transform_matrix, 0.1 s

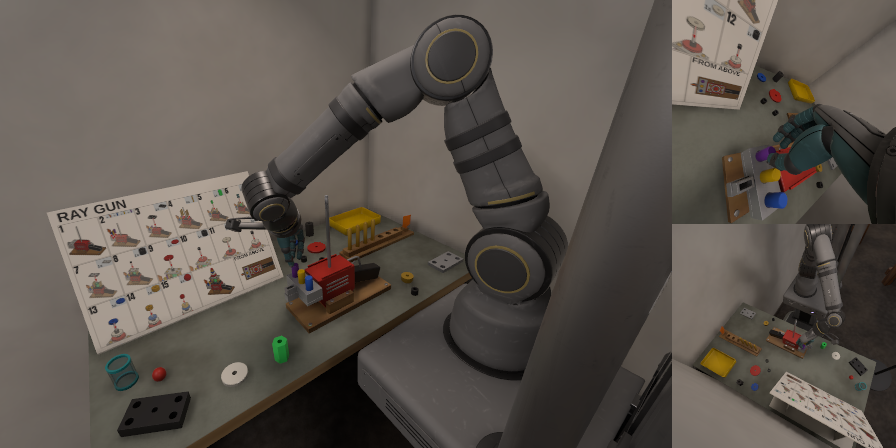R 429 152 142, 1 -2 -100, 65 -76 2, 16, tips 12 24 104, 20 52 105, 5 52 105. Base. Camera -94 408 507, 73 -52 -45, -59 -81 -3
matrix: 0.764 0.646 0.011 0.429 0.646 -0.763 -0.021 0.152 -0.005 0.023 -1.000 0.142; gripper: 0.016; thumb: 0.012 0.024 0.104; index: 0.020 0.052 0.105; middle: 0.005 0.052 0.105
base: 0.000 0.000 0.000

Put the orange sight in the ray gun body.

matrix: 0.764 0.645 0.010 0.428 0.645 -0.764 -0.021 0.152 -0.006 0.022 -1.000 0.221; gripper: 0.026; thumb: 0.012 0.020 0.104; index: 0.020 0.058 0.105; middle: 0.005 0.058 0.105
